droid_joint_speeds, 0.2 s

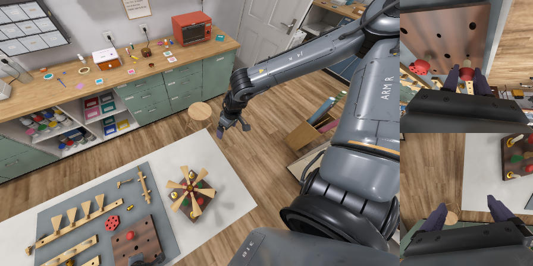R joints -30 128 9 126 -50 12 143, 370 -385 297, 0 0 -100, 0 100 0, 94. L joints -1 57 -64 131 30 -95 101, 255 288 98, 21 37 -91, -86 50 0, 34. Torso joints 584. Base. Camera 209 -47 861, 37 -35 -86, -69 -72 0

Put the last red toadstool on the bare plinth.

[0.00, 0.00, 0.00, 0.00, 0.00, 0.00, 0.00, 0.00, -0.03, -0.03, 0.02, -0.06, 0.02, 0.05, -0.03, 1.00, 0.000, 0.000, 0.000, 0.00]
